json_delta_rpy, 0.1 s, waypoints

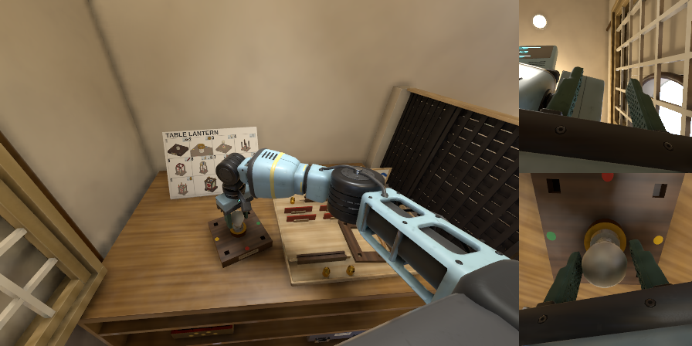R 558 -90 948, 0 0 -100, -41 91 0, 55. L 120 265 1047, 48 5 87, 4 100 -8, 52. Base. Camera 107 -26 1453, 78 -25 -57, -30 -95 0

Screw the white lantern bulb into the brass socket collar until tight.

{"right": {"position": {"x": 0.8, "y": -0.2, "z": 0.3}, "grip": 0.14}, "left": {"position": {"x": 0.6, "y": -0.5, "z": -0.1}, "rotation": {"roll": -0.2, "pitch": -0.2, "yaw": -0.1}}, "base": {"forward": -0.8, "left": 0.0, "turn_left": 0.0}}
